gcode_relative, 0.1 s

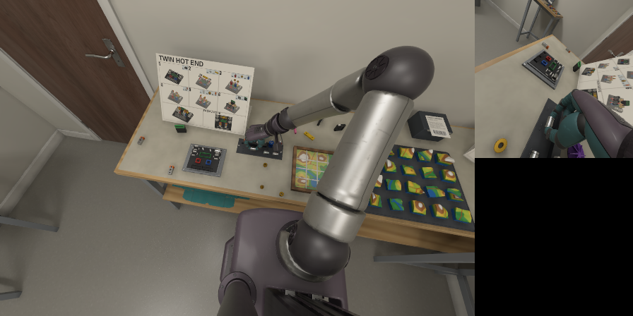R 461 157 41, 0 0 -100, 4 100 0, 9, tips 15 29 124, 16 62 125, 7 44 64, -10 41 57, -22 41 52. Base. Camera 7 162 791, 46 7 -88, 14 -99 0

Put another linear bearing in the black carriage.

G91 G1 X-1.5 Y20.9 Z5.7 A0.0 B0.0 C0.0 S0.0
M100 (middle) 0.1 1.0 -1.5
M100 (ring) 0.1 1.0 -1.1
M100 (little) -0.3 1.0 -0.7
